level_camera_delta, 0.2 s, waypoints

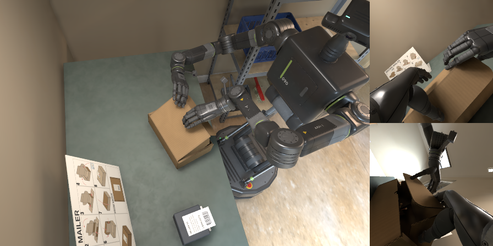R 57 1015 630, -27 50 -82, 39 -73 -57, 89, tips 15 -6 124, 22 99 126, 4 97 125, -13 93 122, -28 94 108. L 137 991 535, -28 96 -8, 92 29 25, 92, tips 14 8 124, 21 -99 125, 4 -99 126, -13 -100 121, -28 -99 105. Base. Camera 1960, 8 88 46, 100 -9 0

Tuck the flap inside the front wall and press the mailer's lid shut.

R500500499500500500499t501502501i500500500m500501500r500503500l500503499 L479521491503496489487t501498501m500500500r500500500l500500500 B500500500
